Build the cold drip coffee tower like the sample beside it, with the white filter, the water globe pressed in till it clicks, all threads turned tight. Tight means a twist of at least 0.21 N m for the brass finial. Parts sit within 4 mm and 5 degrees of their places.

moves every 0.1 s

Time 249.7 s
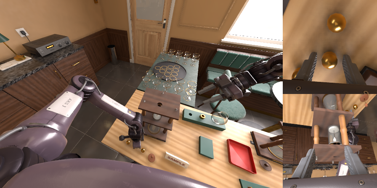C549 R575593324429570501499500400052e628533244 L494687295500600500492500600046e438572317 E511549

L499500499500499500460
L499499499500500500460
hold
hold
hold
hold
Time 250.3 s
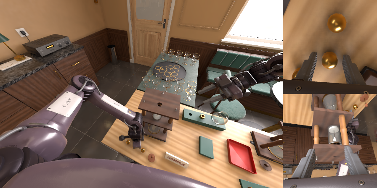C549 R575593324429570501499500400052e628533244 L494687295500600500492500600046e438572317 E511549

hold
L500500499501500500467
hold
hold
hold
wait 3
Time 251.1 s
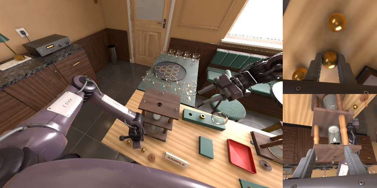C549 R575593324429570501499500400052e628533244 L494687295500600500492500600027e439572317 E511549

L499494499
L499487499
L499477500
L499469500
L498465500
